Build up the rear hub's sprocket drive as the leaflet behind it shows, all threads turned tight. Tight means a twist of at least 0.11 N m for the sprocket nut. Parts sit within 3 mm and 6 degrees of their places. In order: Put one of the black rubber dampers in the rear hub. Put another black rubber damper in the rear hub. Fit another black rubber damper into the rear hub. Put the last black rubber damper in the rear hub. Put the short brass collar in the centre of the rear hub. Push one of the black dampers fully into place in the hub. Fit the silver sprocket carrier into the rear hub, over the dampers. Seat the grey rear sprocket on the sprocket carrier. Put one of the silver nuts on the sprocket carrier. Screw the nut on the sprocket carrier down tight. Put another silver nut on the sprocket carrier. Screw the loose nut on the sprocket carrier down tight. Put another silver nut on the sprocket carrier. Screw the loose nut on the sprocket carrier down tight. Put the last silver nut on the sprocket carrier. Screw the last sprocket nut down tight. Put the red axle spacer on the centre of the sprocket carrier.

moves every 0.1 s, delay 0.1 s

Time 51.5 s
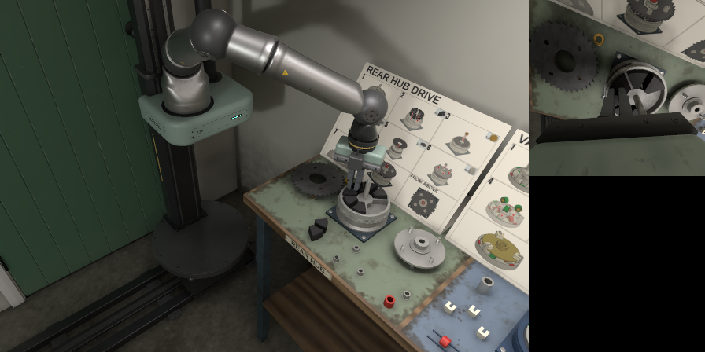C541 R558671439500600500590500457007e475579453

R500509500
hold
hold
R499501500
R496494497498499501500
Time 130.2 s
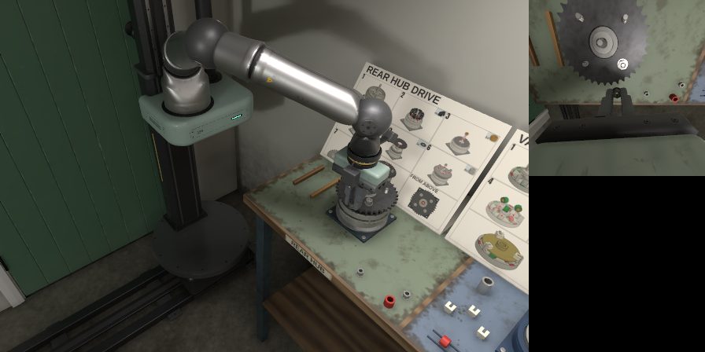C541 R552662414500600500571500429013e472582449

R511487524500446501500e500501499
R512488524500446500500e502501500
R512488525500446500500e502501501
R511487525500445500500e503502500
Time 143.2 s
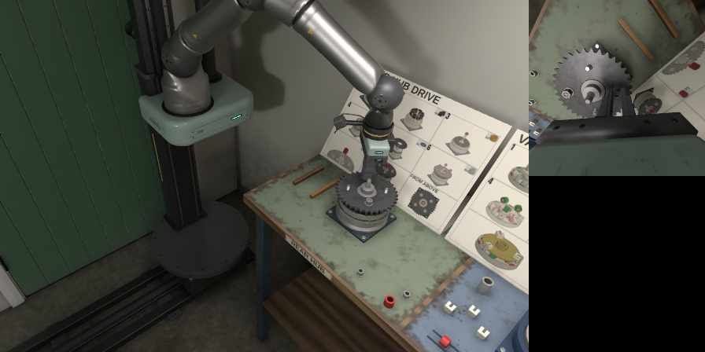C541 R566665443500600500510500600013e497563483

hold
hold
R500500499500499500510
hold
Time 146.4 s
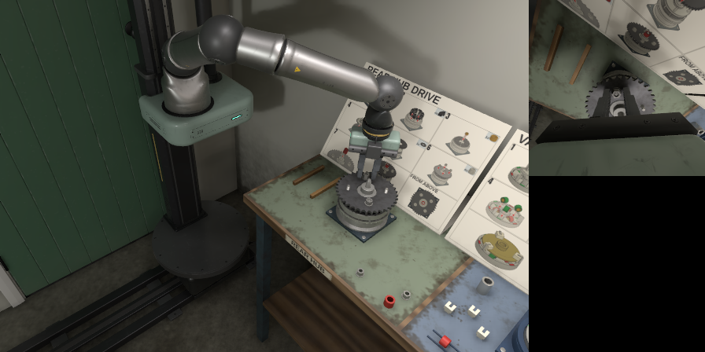C541 R566664442500600499599500490023e479583452

R501501500500442500500e496514491
R500500500500442500500
R499500500500444500500
R500500501500454500500e498509495
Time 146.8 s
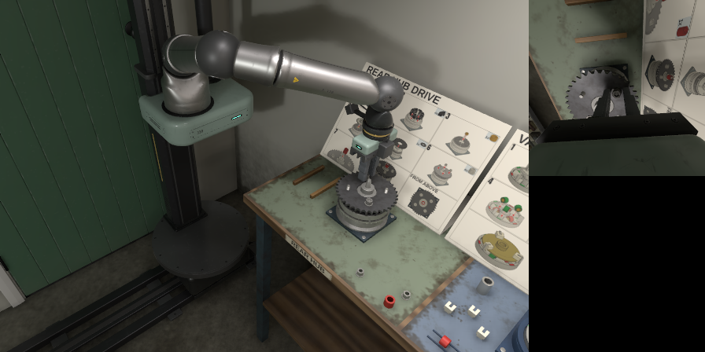C541 R566665442500600500570500571023e477588449

R500500500500467500484
R500500499500482500500
R500500500
hold
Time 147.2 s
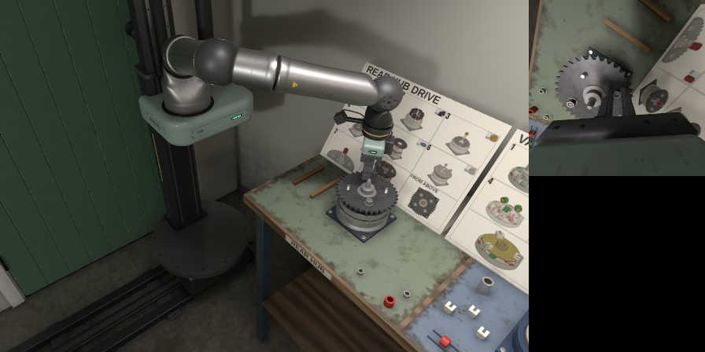C541 R566665442500600500525500597013e476591447

R500500500500502500500
R500500500500513500500
R500500500500526500500e501497502
R500500500500541500500
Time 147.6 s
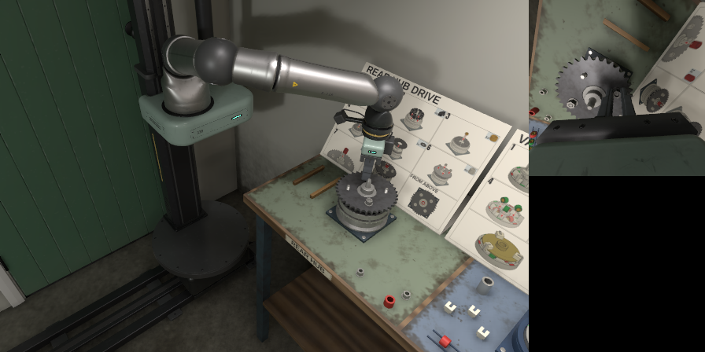C541 R566665442500600500533500594013e476590448

R500500500500553500500
R500500500500557500500e503489506
R500500500500558499500
R500500500500558499500
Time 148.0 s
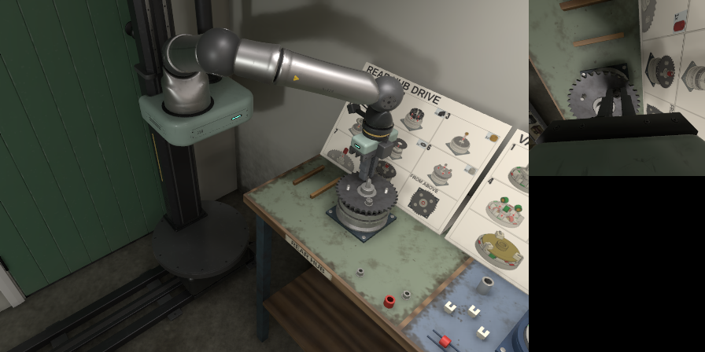C541 R566665442500600500588500547013e478587450

R500500500500559500500e504489508
R500500500500559500500
R500500500500558500500
R500500500500558500500
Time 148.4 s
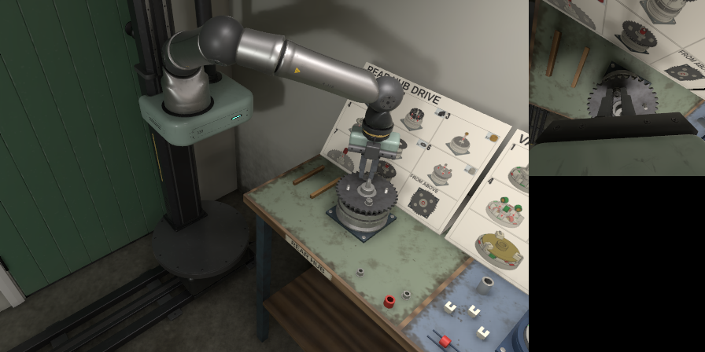C541 R566665442500600500592500460013e479581454

R500500500500558500500e505488510
R500500500500559500500
R500500500499559500500
R500500499499558500500e506490512
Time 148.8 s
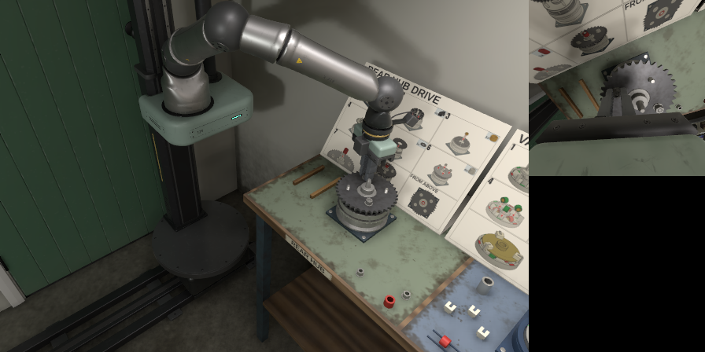C541 R566665442500600500526500404013e482575458

R500500499500558500500
R500500499500559499500
R500500499499558500500
R500500499500558500500e508491512
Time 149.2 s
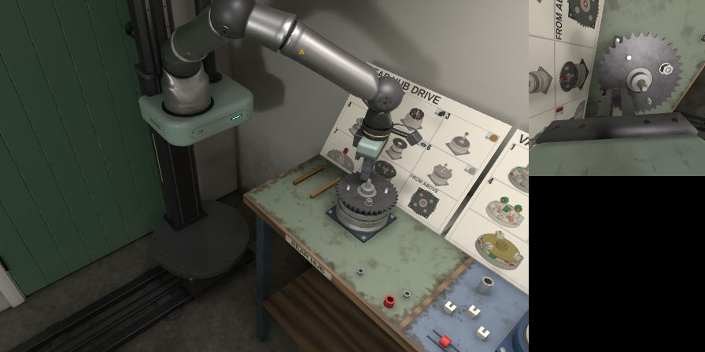C541 R566665442500600500441500419013e485571464

R500500499500558500500
R500500499500559500500
R500499499499559500500e508494514
R500499499499558500500
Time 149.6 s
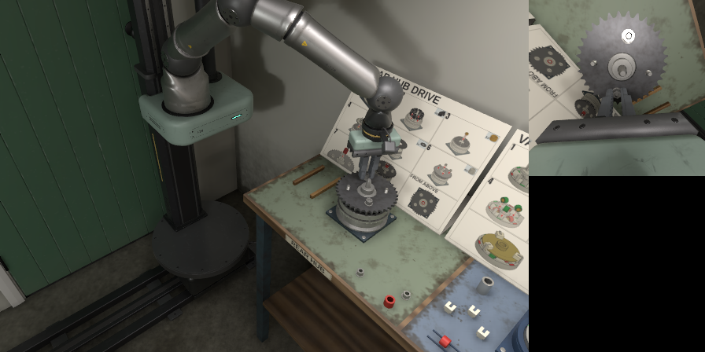C541 R566665443500600500400500496013e489567470

R500499499500558500500
R500499499500559500500
R500499499499558500500
R500499499499558500500e508496513
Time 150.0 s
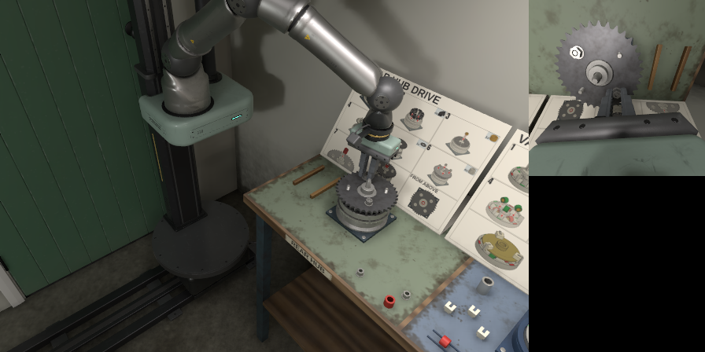C541 R566665443500600500434500576013e493565477

R499499499500556500500
R499499499500546500500
R500499499499533500500
R500499499499518500500
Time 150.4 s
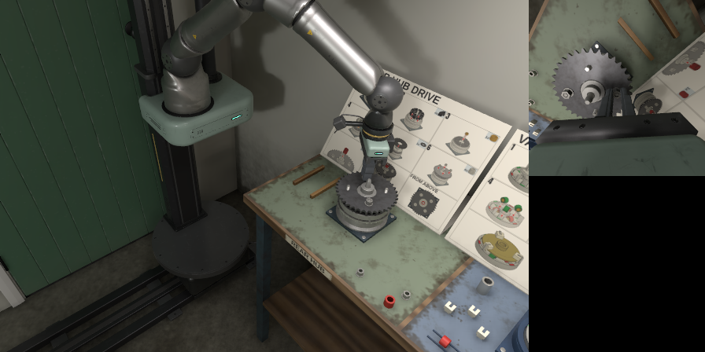C541 R566665443500600501510499600013e496563482

hold
hold
R500499499499499500510
hold
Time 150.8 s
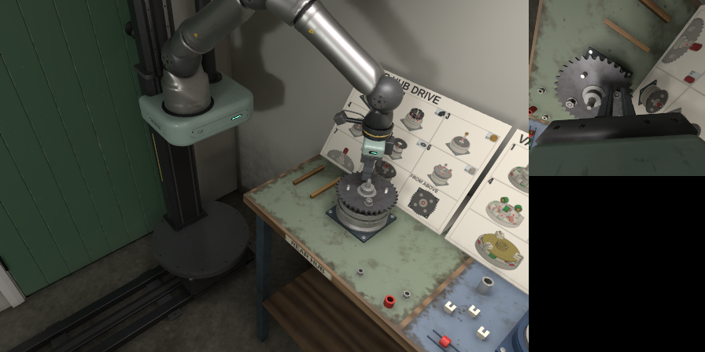C541 R566665443500600500526500597013e497563484

hold
hold
R500501500500498500500
R500501500500487500500
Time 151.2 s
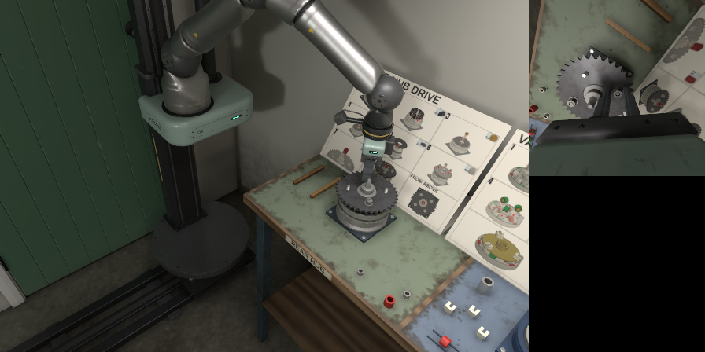C541 R566665442500600499525501597023e497563484

R499500500500474500500
R499500500500459500500
R500500500500447501500
R500500500500443501500
